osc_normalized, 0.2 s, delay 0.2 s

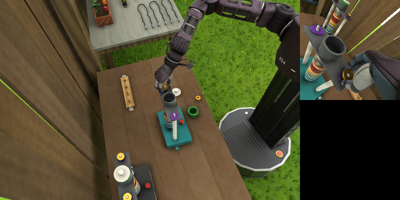R 607 -184 294, 0 0 -100, 98 22 0, 22, tips 12 23 104, 21 57 105, 6 58 106, -9 35 47, -18 35 43. Base. Camera 826 369 1099, -13 -54 -83, -91 39 -10

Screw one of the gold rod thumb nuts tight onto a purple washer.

[0.000, -0.005, 0.003, 0.002, -0.001, -0.161, 0.84, 0.004, 0.007, -0.002, 0.000, 0.000, 0.000, 0.003, -0.006, 0.000, -0.002, 0.008, -0.001, 0.000, 0.000, 0.000, 0.000, 0.000, 0.000]
